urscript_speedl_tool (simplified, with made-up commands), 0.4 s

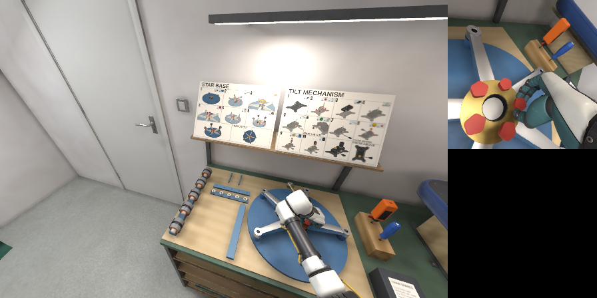R 385 703 399, -1 100 1, 99 1 12, 20, tips 15 30 124, 24 65 125, 6 64 125, -10 43 56, -22 42 51. Base. Head -13 35. Camera 817, 0 58 82, 100 0 0

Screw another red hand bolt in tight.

speedl(in_tool([0.003, -0.001, 0.001, 0.00, 0.00, 1.05]), a=5)
rq_move(205)
set_thumb([-0.007, -0.037, 0.010])
set_index([0.003, 0.019, 0.005])
set_middle([0.000, 0.014, 0.005])
set_ring([0.000, 0.000, 0.000])
set_little([0.000, 0.000, 0.000])
set_base([0.000, 0.000, 0.000])
set_head([0.00, 0.00])
